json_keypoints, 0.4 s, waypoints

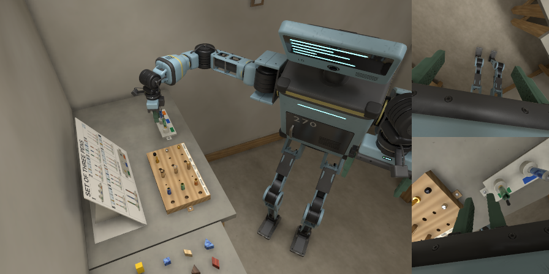R 313 -668 140, 0 0 -100, -85 -53 0, 22. L 483 193 413, 0 0 -100, 0 -100 0, 110. Base. Camera 1069 91 988, -61 -40 -68, -53 85 -2
{"right": {"points": [312.7, -667.3, 260.1, 330.7, -656.3, 140.0, 294.9, -678.9, 140.1]}, "left": {"points": [483.4, 193.4, 532.8, 483.4, 128.1, 413.0, 483.3, 258.1, 412.6]}, "base": [0.0, 0.0, 0.000]}

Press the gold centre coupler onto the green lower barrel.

{"right": {"points": [439.4, -579.1, 223.9, 457.7, -568.0, 103.9, 422.0, -590.7, 103.8]}, "left": {"points": [483.7, 193.6, 532.3, 483.6, 128.2, 412.5, 483.6, 258.2, 412.1]}, "base": [-0.1, -0.1, 0.000]}
